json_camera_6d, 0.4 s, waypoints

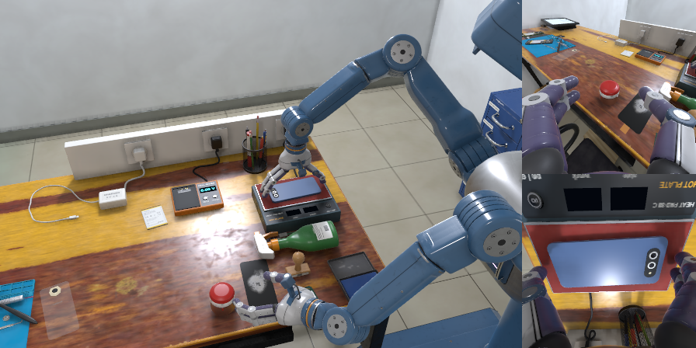R 97 42 1498, 0 77 64, -96 18 -22, 126, tips 0 -93 133, 12 92 135, -12 92 135. L -13 259 1109, -75 -13 65, 61 -51 61, 86, tips 0 52 146, 12 -51 147, -12 -51 147. Camera 1061, -1 -77 -64
{"right": {"position": [0.097, 0.042, 1.498], "rotation": [0.284, 0.612, -0.738, -0.959, 0.182, -0.218], "gripper": 0.126, "thumb": [0.000, -0.093, 0.133], "index": [0.012, 0.092, 0.135], "middle": [-0.012, 0.092, 0.135]}, "left": {"position": [-0.013, 0.259, 1.109], "rotation": [-0.255, -0.850, -0.461, 0.609, -0.512, 0.606], "gripper": 0.086, "thumb": [0.000, 0.052, 0.146], "index": [0.012, -0.051, 0.147], "middle": [-0.012, -0.051, 0.147]}}

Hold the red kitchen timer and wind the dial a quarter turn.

{"right": {"position": [0.084, 0.027, 1.457], "rotation": [0.231, 0.594, -0.770, -0.973, 0.146, -0.180], "gripper": 0.126, "thumb": [0.000, -0.081, 0.142], "index": [0.012, 0.080, 0.144], "middle": [-0.012, 0.079, 0.143]}, "left": {"position": [-0.017, 0.293, 1.150], "rotation": [-0.182, -0.839, -0.513, 0.620, -0.503, 0.602], "gripper": 0.086, "thumb": [0.000, 0.053, 0.146], "index": [0.012, -0.051, 0.147], "middle": [-0.012, -0.051, 0.147]}}
